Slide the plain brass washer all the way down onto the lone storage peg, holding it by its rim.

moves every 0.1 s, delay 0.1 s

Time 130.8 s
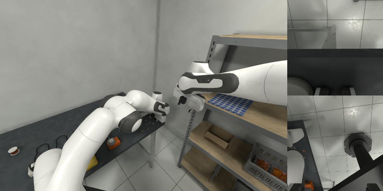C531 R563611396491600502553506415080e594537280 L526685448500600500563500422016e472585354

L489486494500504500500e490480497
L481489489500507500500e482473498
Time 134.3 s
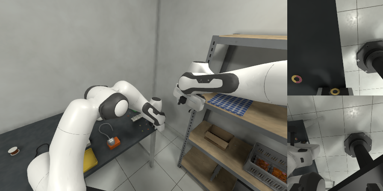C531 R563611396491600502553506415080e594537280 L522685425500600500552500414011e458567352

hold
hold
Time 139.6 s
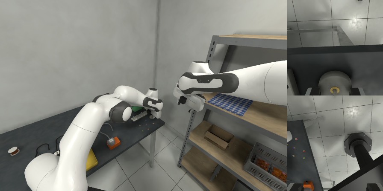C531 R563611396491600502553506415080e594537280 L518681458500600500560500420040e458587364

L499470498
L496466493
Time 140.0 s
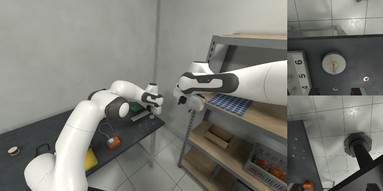C531 R563611396491600502553506415080e594537280 L517668456500600500560500420040e456579362

L490478483
L493487488
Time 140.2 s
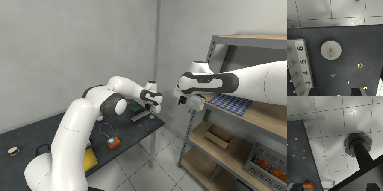C531 R563610396491600502553506415080e594537280 L514662452500600501560500420040e454572358

L496494495
hold
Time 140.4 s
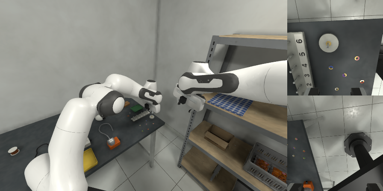C531 R563611396491600502553506415080e594537280 L513660450500600501560500420040e453567355

hold
L500499500
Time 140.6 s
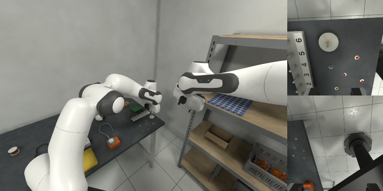C531 R563611396491600502553506415080e594537280 L513660450500600500560500420040e452567355

hold
hold
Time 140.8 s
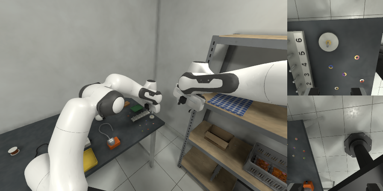C531 R563611396491600502553506415080e594537280 L513660450500600500560500420040e452567355

hold
hold
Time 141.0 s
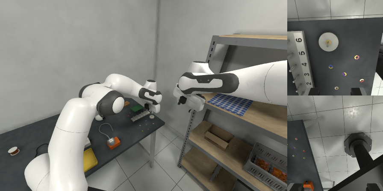C531 R563611396491600502553506415080e594537280 L513660450500600500560500420040e452567355

hold
hold
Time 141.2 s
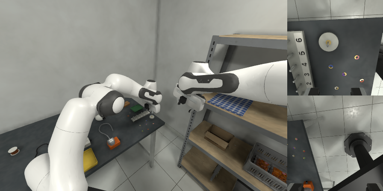C531 R563611396491600502553506415080e594537280 L513660450500600500560500420040e452567355

hold
hold
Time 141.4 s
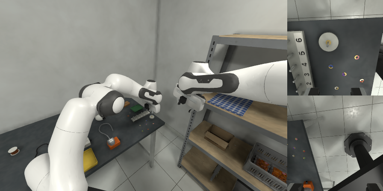C531 R563611396491600502553506415080e594537280 L513660450500600500560500420040e452567355

done
